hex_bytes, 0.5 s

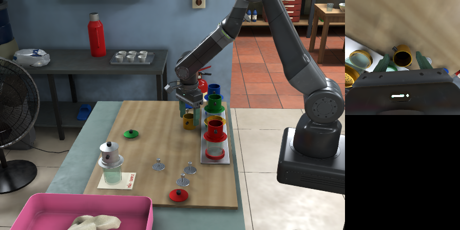R 48 696 1280, 0 100 0, -57 0 82, 74. Base. Camera 748, -1 47 88, 100 2 0

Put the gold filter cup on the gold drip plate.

7F88038038067FB800A5F800800800
